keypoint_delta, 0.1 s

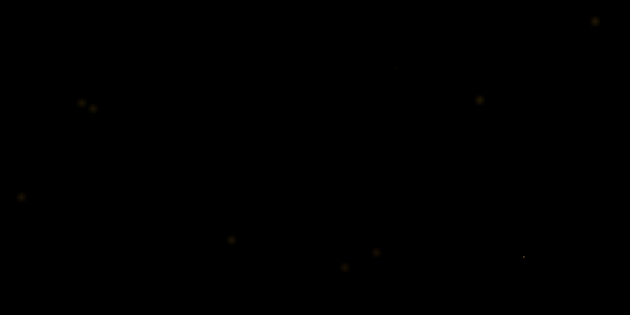R 279 405 1662, 0 100 0, -6 0 100, 80. L 30 494 1402, -70 34 62, 67 0 75, 80. Camera 1701, -2 26 97, 100 8 0

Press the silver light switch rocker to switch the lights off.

done
